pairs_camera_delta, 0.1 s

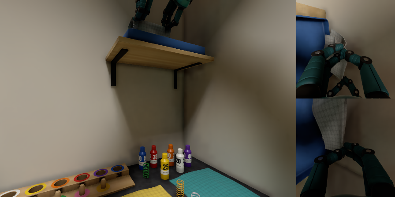R 79 -307 553, -38 56 73, -26 -83 50, 0, tips 0 -4 141, 12 4 145, -12 6 144. L -39 -309 486, -38 56 74, -26 -83 49, 0, tips 0 -5 140, 12 -13 146, -12 -1 143. Base. Head 0 0. Camera 281, 0 -100 0

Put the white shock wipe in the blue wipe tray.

R: position x=+0 y=+12 z=+0 rotation rx=-0.5 ry=-0.5 rz=+0.0 thumb thumb_x=+0 thumb_y=+20 thumb_z=-13 index index_x=+0 index_y=-22 index_z=-12 middle middle_x=+0 middle_y=-16 middle_z=-8 | L: position x=-1 y=+14 z=+1 rotation rx=-1.0 ry=+0.0 rz=-0.5 thumb thumb_x=+0 thumb_y=-19 thumb_z=-13 index index_x=+0 index_y=+22 index_z=-11 middle middle_x=+0 middle_y=+17 middle_z=-10 | head pan=+0.0 tilt=+0.1
